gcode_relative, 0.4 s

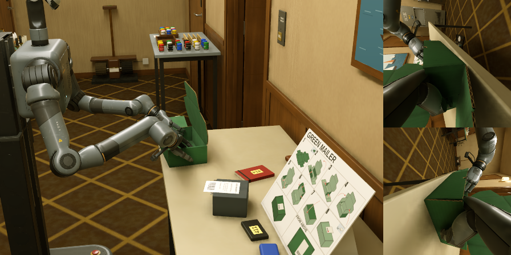R 580 -123 833, 69 7 -72, -11 99 0, 20, tips 17 34 122, 26 72 125, 6 68 124, -14 64 121. L 567 112 833, 79 9 -61, -12 99 0, 0, tips 15 -39 123, 24 -52 124, 6 -53 123, -13 -54 121. Base. Camera 376 -1782 1605, 12 93 -36, 99 -14 -2

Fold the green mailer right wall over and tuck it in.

T1 G91 G1 X-0.2 Y0.4 Z0.3 A0.0 B0.0 C0.0 S3.0
T1 M100 (thumb) 0.1 4.1 -2.0
T1 M100 (index) -0.1 -1.6 -1.7
